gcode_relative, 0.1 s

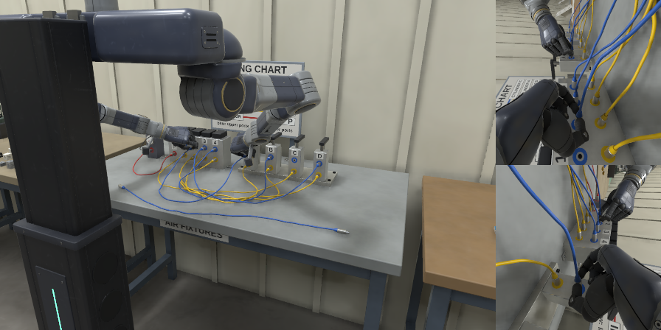R 695 -2 931, 77 3 -64, -3 100 0, 2, tips 18 34 106, 18 58 108, 7 44 64, -10 42 57, -22 41 51. L 694 243 931, 75 -15 -64, 2 98 -21, 2, tips 19 -34 106, 18 -57 108, 6 -45 64, -10 -43 56, -22 -41 51. Base. Camera -538 -563 1366, 86 39 -33, 41 -91 0

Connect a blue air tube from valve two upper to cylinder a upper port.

T1 G91 G1 X2.0 Y-0.8 Z-0.2 A0.0 B0.0 C0.0 S0.0
T1 M100 (thumb) 0.0 1.0 0.1
T1 M100 (index) 0.7 -1.2 0.0
T2 G91 G1 X1.4 Y0.6 Z0.3 A0.0 B0.0 C0.0 S0.0
T2 M100 (index) -0.1 1.1 -0.6
M100 (base) -0.3 0.0 0.0
